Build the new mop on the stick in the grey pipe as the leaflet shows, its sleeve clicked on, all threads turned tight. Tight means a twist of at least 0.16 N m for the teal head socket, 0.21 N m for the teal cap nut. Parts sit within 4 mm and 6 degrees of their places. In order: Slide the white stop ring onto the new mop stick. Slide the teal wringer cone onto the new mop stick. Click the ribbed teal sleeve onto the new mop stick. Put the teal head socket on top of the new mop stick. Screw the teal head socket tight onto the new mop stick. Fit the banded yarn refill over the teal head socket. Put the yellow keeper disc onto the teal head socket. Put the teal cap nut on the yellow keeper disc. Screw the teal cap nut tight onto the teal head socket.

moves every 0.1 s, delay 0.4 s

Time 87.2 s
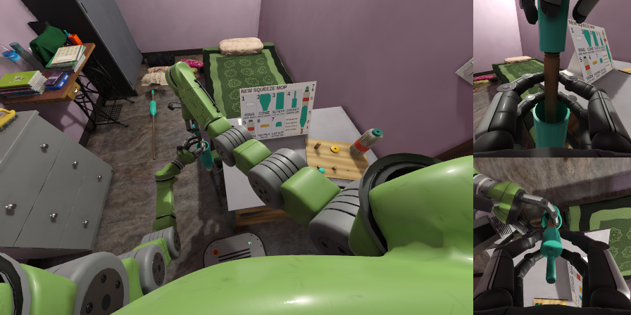C559 R453646378501600501495499600029t518477647i518522647m482522647r482478647e499598316 L453672377553504585585500447015t519514645i518483645m482483645r482514646e442644254

R501499498500439500500
R501499498499439500500
R501499498499438500500
R502499499500438500500
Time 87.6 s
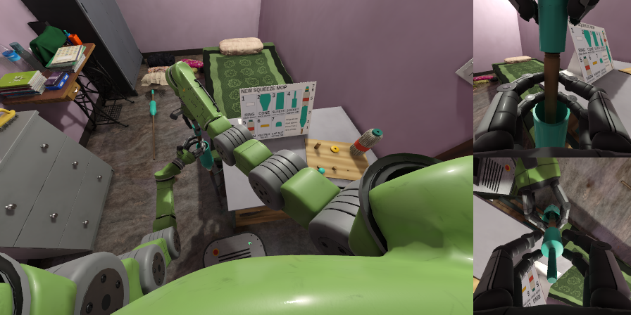C559 R453646378501600500422500563031t518477647i518523647m482524646r482476647e499597317 L453672377553504585585500447015t518514645i518483645m482483645r482514646e442644254

R502499498500439500500
R501499498500439500500
R501499499500439500500
R501499499500439500500e499499501 Le499498502
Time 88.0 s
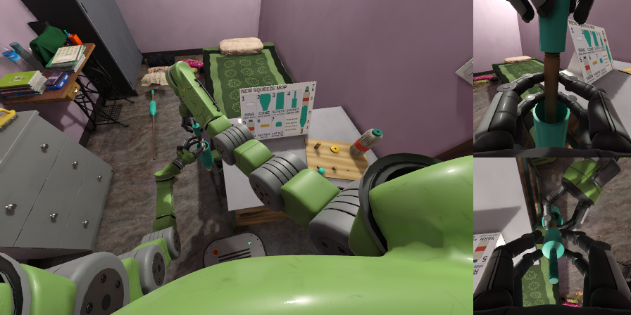C559 R453646378500600500402500482030t518477647i518523647m482524646r482477647e499596317 L453672377553504585585500447015t518514645i518483645m482483645r482514646e442644254

R501499498500439500500
R501499498500439500500
R502499498500439500500
R502499499500439500500
